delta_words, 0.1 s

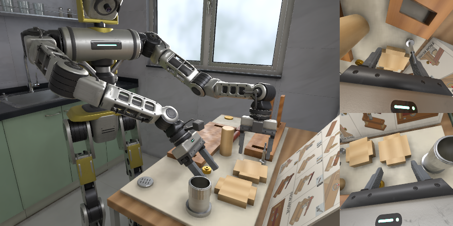R 122 369 554, 63 71 -33, -47 0 -88, 77. L 296 363 671, -9 98 -19, 90 -1 -43, 77. Camera 421, 0 31 95, 100 -1 0

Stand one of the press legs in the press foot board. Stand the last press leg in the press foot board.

R right 1 down 1 near 1 tipaway 0 L right 1 up 1 tipaway 0
